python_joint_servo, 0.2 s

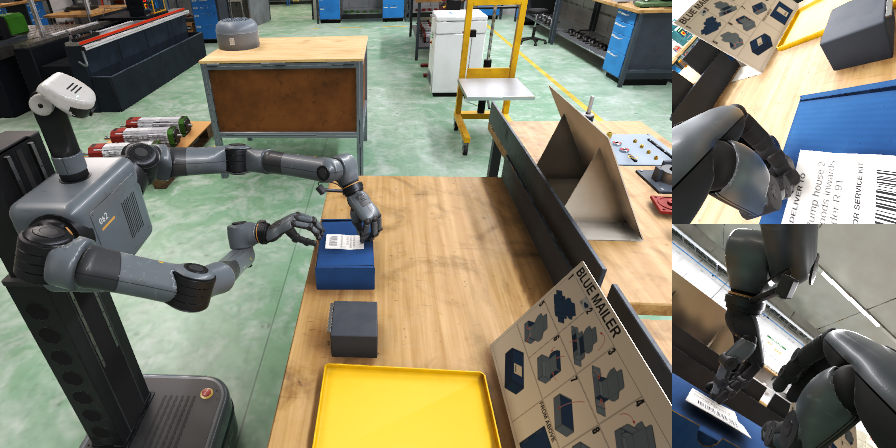R joints 71 10 -96 82 -23 -98 113, 589 154 130, 87 -5 -50, 49 -5 87, 30, tips 17 21 123, 25 68 125, 6 68 124, -14 68 121. L joints 63 50 -50 72 86 -60 -19, 725 195 95, 1 0 -100, -69 72 -1, 0, tips 14 -44 121, 24 -48 123, 6 -50 124, -13 -52 121. Torso joints 573. Base. Camera 739 -913 843, -7 84 -53, 100 6 -4
right.servo_j([1.237, 0.170, -1.671, 1.433, -0.409, -1.705, 1.976])
right.gripper.move(0.030)
right.move_thumb(0.017, 0.021, 0.123)
right.move_index(0.025, 0.068, 0.125)
right.move_middle(0.006, 0.068, 0.124)
right.move_ring(-0.014, 0.068, 0.121)
left.servo_j([1.095, 0.867, -0.874, 1.260, 1.504, -1.040, -0.324])
left.gripper.move(0.000)
left.move_thumb(0.014, -0.044, 0.121)
left.move_index(0.024, -0.048, 0.123)
left.move_middle(0.006, -0.050, 0.124)
left.move_ring(-0.013, -0.052, 0.121)
torso.move(0.573)
base.move(0.000, 0.000, 0.000)

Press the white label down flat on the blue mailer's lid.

right.servo_j([1.219, 0.330, -1.678, 1.623, -0.440, -1.746, 1.968])
right.gripper.move(0.026)
right.move_thumb(0.017, 0.024, 0.124)
right.move_index(0.025, 0.067, 0.125)
right.move_middle(0.006, 0.067, 0.124)
right.move_ring(-0.015, 0.068, 0.121)
left.servo_j([1.090, 0.859, -0.880, 1.245, 1.502, -1.037, -0.334])
left.move_thumb(0.021, -0.071, 0.106)
left.move_index(0.023, -0.032, 0.115)
left.move_middle(0.006, -0.041, 0.120)
base.move(0.000, 0.000, -0.001)
